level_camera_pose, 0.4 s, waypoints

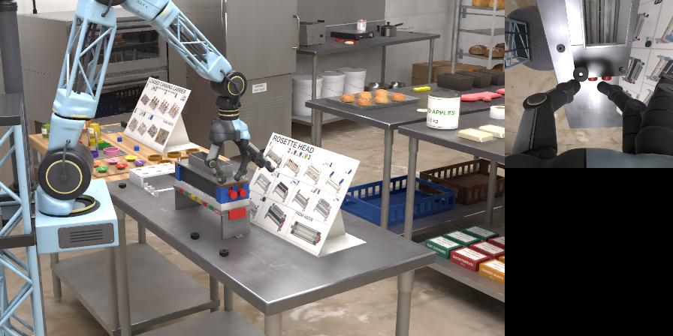R -70 638 2050, 0 100 1, 89 0 45, 30, tips 0 -28 176, 30 122 159, 0 25 178, -30 125 157. Base. Camera 841, 0 29 96, 100 0 0
R483660763500600501589500545030t500500500i500500500m500500500r500500500 B500500500

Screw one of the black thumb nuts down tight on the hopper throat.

R475660769500600500586500551029t500502499i500503497
